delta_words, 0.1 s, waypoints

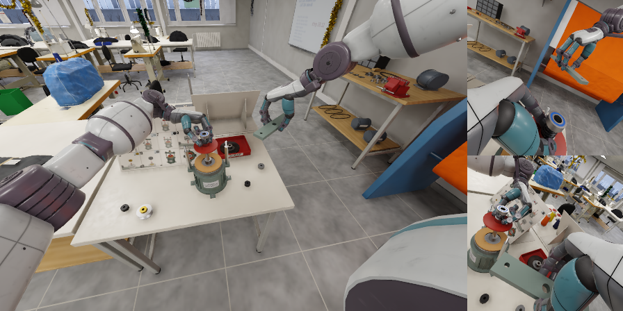R 151 314 513, -1 100 1, -72 -2 70, 36, tips 21 29 153, 34 86 154, 9 86 154. L -115 383 500, 46 55 -70, -83 -2 -56, 11, tips 23 -36 153, 24 -78 155, 9 -56 79. Camera 630, 0 68 73, 100 0 0

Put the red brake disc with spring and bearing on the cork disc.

R left 1 up 1 near 1 tipaway 0 close 15t501521495i499488497m499489497 L down 1 tipaway 0 close 11t504478494i503522493m500501501
